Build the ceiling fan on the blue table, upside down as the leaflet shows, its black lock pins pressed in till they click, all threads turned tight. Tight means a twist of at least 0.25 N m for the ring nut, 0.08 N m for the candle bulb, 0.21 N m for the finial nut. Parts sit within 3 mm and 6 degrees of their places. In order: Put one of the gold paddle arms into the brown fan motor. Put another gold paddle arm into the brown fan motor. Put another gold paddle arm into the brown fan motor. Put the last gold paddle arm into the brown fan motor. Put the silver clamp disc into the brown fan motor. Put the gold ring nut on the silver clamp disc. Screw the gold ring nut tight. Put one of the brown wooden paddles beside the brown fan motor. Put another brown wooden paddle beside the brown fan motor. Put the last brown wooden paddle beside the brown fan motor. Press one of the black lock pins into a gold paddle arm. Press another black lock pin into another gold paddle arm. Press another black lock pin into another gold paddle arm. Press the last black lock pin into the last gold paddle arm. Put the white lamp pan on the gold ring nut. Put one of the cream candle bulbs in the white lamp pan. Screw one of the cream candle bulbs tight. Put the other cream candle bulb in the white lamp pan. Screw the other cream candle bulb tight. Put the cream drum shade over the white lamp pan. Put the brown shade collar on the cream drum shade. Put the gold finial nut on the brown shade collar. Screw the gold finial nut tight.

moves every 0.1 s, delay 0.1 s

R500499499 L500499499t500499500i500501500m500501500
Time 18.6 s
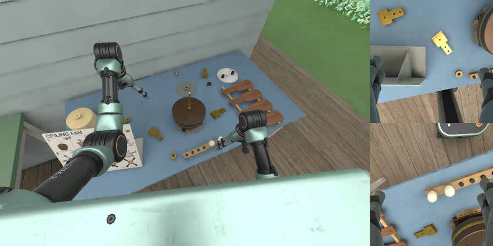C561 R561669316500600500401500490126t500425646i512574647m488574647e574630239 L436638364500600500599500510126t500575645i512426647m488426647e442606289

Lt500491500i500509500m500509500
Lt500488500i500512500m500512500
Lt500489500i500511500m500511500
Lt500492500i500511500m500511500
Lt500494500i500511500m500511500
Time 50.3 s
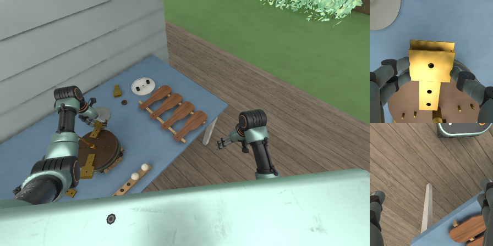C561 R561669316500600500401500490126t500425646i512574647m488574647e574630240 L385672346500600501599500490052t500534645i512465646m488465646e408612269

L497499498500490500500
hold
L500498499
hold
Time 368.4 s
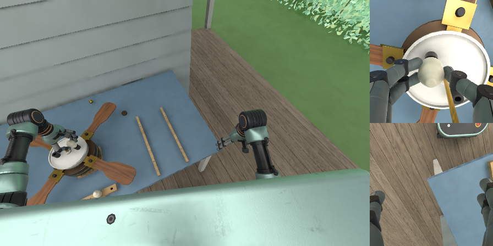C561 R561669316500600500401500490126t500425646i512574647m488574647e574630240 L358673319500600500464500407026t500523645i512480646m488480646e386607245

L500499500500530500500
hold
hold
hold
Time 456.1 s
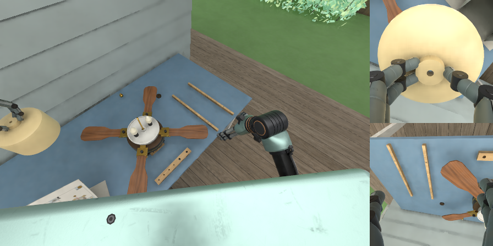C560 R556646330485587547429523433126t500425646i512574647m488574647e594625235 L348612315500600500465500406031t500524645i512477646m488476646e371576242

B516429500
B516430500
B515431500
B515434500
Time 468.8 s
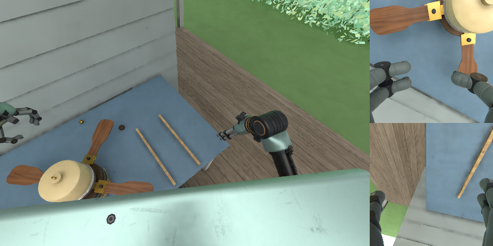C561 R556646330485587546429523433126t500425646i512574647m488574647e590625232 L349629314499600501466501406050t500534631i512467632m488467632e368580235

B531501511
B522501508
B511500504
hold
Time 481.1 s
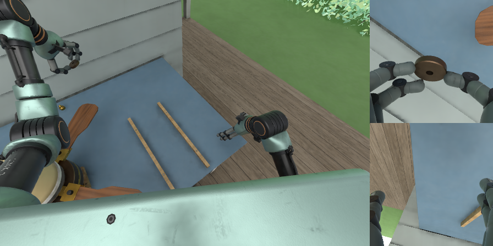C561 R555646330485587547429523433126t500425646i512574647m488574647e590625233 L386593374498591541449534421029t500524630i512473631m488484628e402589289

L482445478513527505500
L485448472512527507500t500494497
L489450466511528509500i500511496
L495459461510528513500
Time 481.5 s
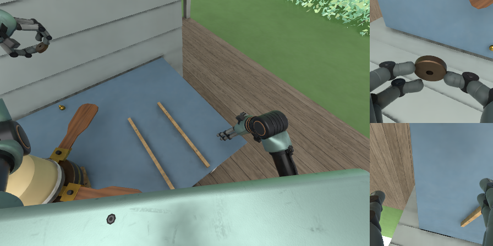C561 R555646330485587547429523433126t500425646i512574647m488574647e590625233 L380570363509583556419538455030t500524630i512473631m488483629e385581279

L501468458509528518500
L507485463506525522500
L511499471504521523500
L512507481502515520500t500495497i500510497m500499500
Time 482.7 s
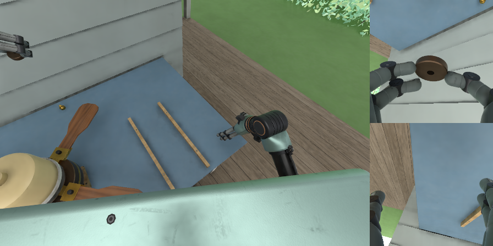C561 R556646330485587546429523433126t500425646i512574647m488574647e590625232 L384565345500579562400499502032t500525630i512473631m488480630e370576255

B470487541
L502495492 B461483553
B455480562
B454479565
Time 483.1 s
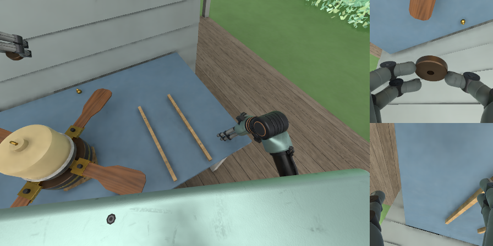C560 R556646330485587547429524433126t500425646i512574647m488574647e591624233 L384564344500578562400499501032t500525630i512473631m488480630e370576256

B455480563
B462483554
B471487542
B484493524
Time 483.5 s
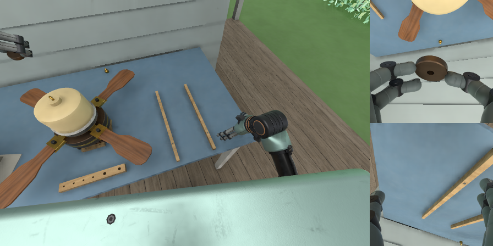C560 R555646331485587547429524434126t500425646i512574647m488574647e589625236 L384564345500578562400499502032t500525630i512473631m488480630e370576258

hold
hold
hold
hold
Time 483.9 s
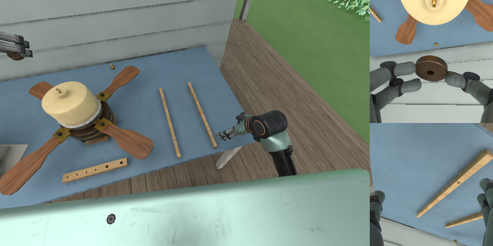C561 R555646330485587546429523433126t500425646i512574647m488574647e590625233 L384565345500579562400499501032t500525630i512473631m488480630e370576256

hold
hold
hold
hold
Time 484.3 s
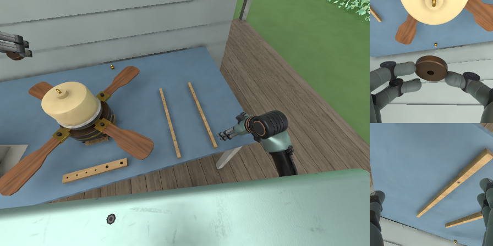C560 R555646330485587547429523433126t500425646i512574647m488574647e589625234 L384564345500578562400499501032t500525630i512473631m488480630e370576256

hold
hold
L501509498497500499500
L501522499494500497500
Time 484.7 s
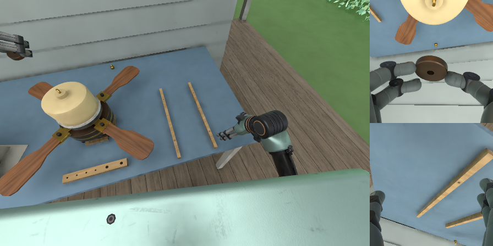C561 R555646330485587547429523433126t500425646i512574647m488574647e590625233 L384566345501580560400500502032t500525630i512473631m488480630e370577256

L500535501491500496500
L499543502489500495500
L500547501489500494500
L500544500490500495500
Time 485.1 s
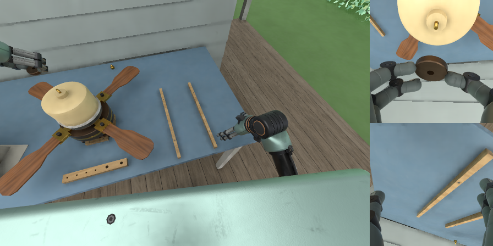C561 R555646330485587547429523433126t500425646i512574647m488574647e590625233 L384584345507587548400508501032t500525630i512473631m488480630e374584257

L500534499492500497500
L500522499495500498500i500508497m500501500
L501512499497499498500
hold
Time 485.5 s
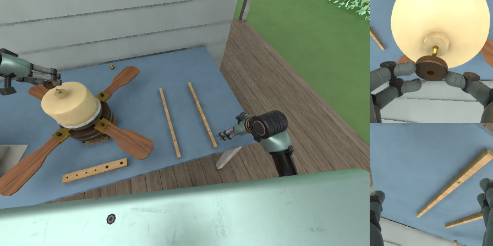C561 R555646330485587547429523433126t500425646i512574647m488574647e590625233 L384596346511591540401512500031t500525630i512473631m488481630e377589258

L500498499
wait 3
L501498499
L502498499
hold
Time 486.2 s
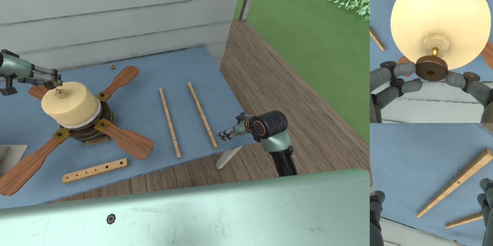C561 R555646330485587547429523433126t500425646i512574647m488574647e590625233 L383596346511591540401512499031t500525630i512474631m488481629e377589258

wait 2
L500500499
L500502499
L500504498500501501500
L501504498
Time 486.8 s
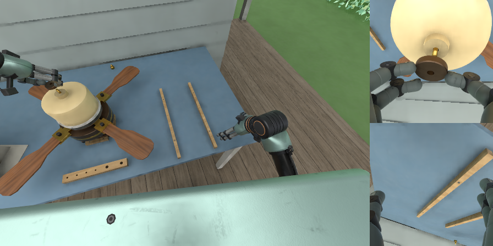C561 R555646330485587547429523433126t500425646i512574647m488574647e590625233 L383597346511591540401512500031t500525630i512474631m488481629e377589257

L501505498
L500505499
L500504499
L501504499
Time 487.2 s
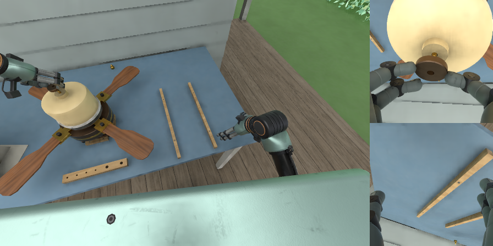C561 R555646330485587547429523433126t500425646i512574647m488574647e590625233 L383599346510591540401511500031t500525630i512474631m488481629e377590256

L501504499
L501504499
L501505498
L501505498
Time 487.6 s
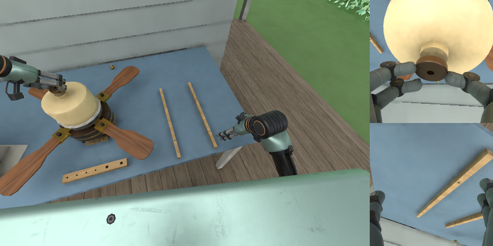C561 R555646330485587547429523433126t500425646i512574647m488574647e590625233 L383602346510591540401511500031t500525630i512474631m488481629e377591255

L500504499
L501504499
L501505499
L501504499
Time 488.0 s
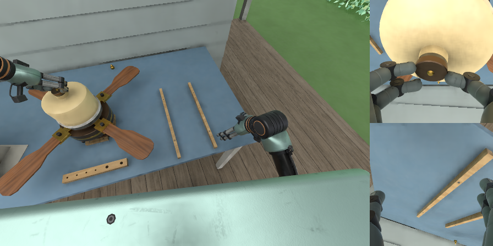C561 R555646330485587547429523433126t500425646i512574647m488574647e590625233 L383604346511591540401511500031t500525630i512474631m488481629e377592254

hold
L501500499
hold
hold
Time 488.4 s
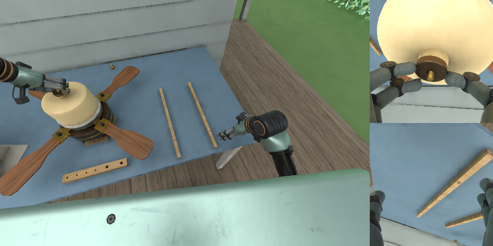C561 R555646330485587547429523433126t500425646i512574647m488574647e590625234 L383605346510591540401511500031t500525630i512473631m488481629e377592254

Lt500495498i500507498
Lt500498499i500503499
Lt500501500i500499500m500499500
L500499499t500502500i500498500m500498500
Lt500503500i500497500m500496500
Lt500505500i500496500m500495500
Lt500507500i500493503m500489501
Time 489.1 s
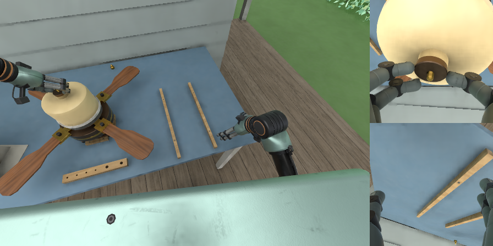C561 R555646330485587547429523433126t500425646i512574647m488574647e590625233 L383605346511591540401511500035t500527630i512471632m488479630e377592253

L501498499t500505500i500497500
Lm500493501
Li500501498
Lm500498501
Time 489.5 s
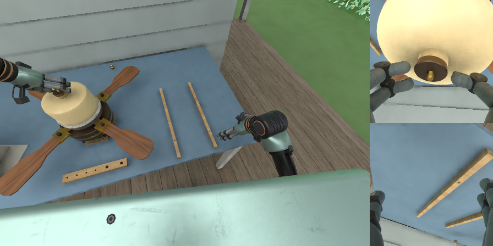C561 R555646330485587547429523433126t500425646i512574647m488574647e590625233 L383605346510591540401511500049t500534630i512467632m488469631e377592254

hold
L501497499
L501496499
L501494498
L500487494
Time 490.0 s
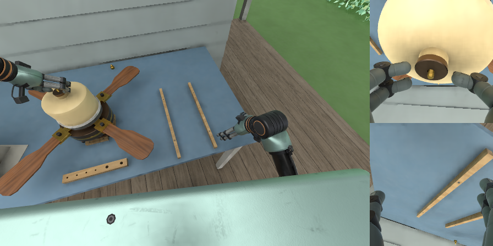C561 R555646330485587547429523433126t500425646i512574647m488574647e590625233 L383604346511591540401511500050t500534630i512467631m488468631e377591254

L497479490500499500500
L487472487498493499500
L476470485497485498500
L464475486496477497500
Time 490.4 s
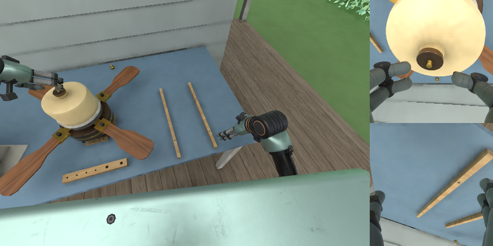C561 R555646330485587547429523433126t500425646i512574647m488574647e590625233 L379595342508592539401512493050t500534630i512467631m488468631e371583252

L456485489495471496500
L452491490495467496500
L452494490497467496500
L455496489498468496500
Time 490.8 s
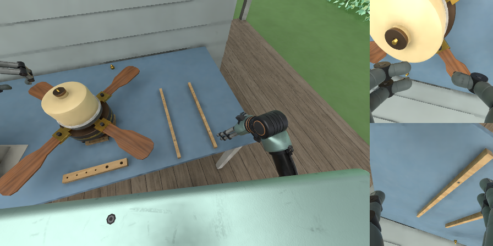C561 R555646330485587547429523433126t500425646i512574647m488574647e590625234 L360589337498594534415516450050t500534630i512467631m488468631e369577250

L460497489499471497500
L469498491499478498500
L478498494500484499500
L490498497500492500500
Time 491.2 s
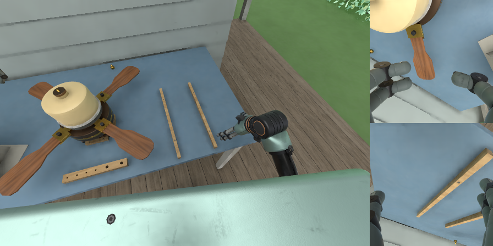C560 R555646330485587547429523433126t500425646i512574647m488574647e590625234 L343588333490595530440519422050t500534630i512467631m488468631e368574250

L497498498500497501500
hold
hold
hold
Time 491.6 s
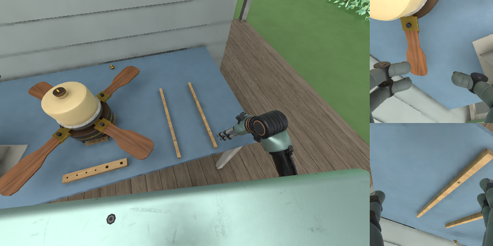C561 R555646330485587547429523433126t500425646i512574647m488574647e590625234 L341588333488595530445519419050t500534630i512467631m488468631e368574250

hold
L502499499
hold
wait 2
L501499499 B501501498
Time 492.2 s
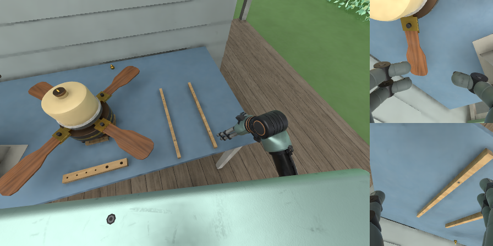C561 R555646330485587547429523433126t500425646i512574647m488574647e590625234 L342588333488595530444519419050t500534630i512467631m488468631e368574250

B504503490
B509505479
B515508467
B521511455
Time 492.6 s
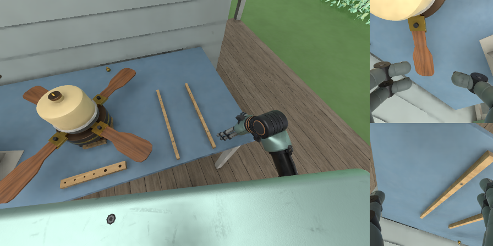C560 R555646331485587547429523434126t500425646i512574647m488574647e589625235 L341588333488595530444519419050t500534630i512467631m488468631e367574252

B524513447
B528515438
B531516430
B533516428
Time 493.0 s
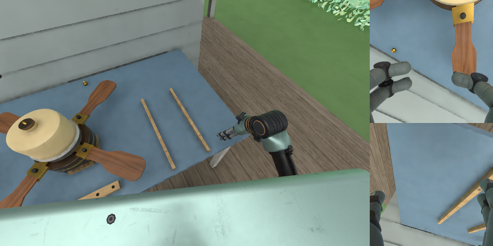C560 R556646330485587547429523433126t500425646i512574647m488574647e590625234 L342589333489595530444519419050t500534630i512467631m488468631e368574251

B535517423
B535518422
B534518424
B533517428
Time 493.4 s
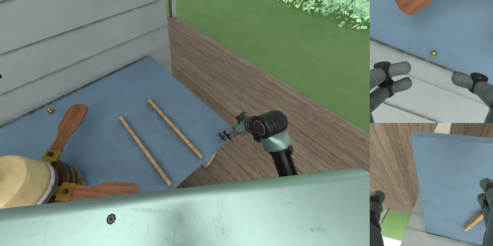C561 R556646330485587546429523433126t500425646i512574647m488574647e590625233 L342589333489595529444518419050t500534630i512467631m488468631e368574250

B531516431
B528514437
B523512447
B520510456
